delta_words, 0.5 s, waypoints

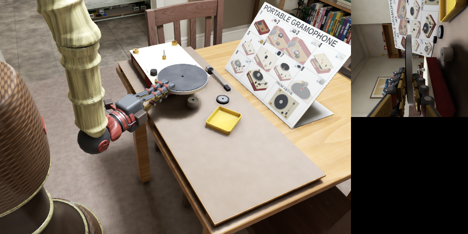R -29 521 741, 66 -4 75, 4 100 2, 12. Base. Camera 658, 0 65 76, 100 0 0

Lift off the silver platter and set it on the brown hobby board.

R left 33 down 41 near 109 ccw 7 close 12 B500500500
